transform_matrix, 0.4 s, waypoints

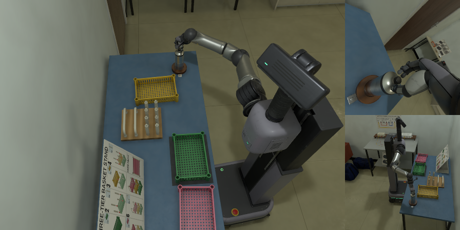R 266 -719 177, 0 0 -100, 29 -96 0, 28, tips 12 18 105, 20 59 105, 5 60 106, -8 34 53. Base. Camera 532 461 1336, -10 -53 -84, -98 19 -1
matrix: 0.958 0.286 0.000 0.266 0.286 -0.958 -0.001 -0.719 0.000 0.001 -1.000 0.177; gripper: 0.028; thumb: 0.012 0.018 0.105; index: 0.020 0.059 0.105; middle: 0.005 0.060 0.106; ring: -0.008 0.034 0.053
base: 0.000 0.000 0.000

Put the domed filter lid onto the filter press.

matrix: 0.958 0.286 0.000 0.266 0.286 -0.958 -0.001 -0.719 0.000 0.001 -1.000 0.244; ring: -0.008 0.034 0.056
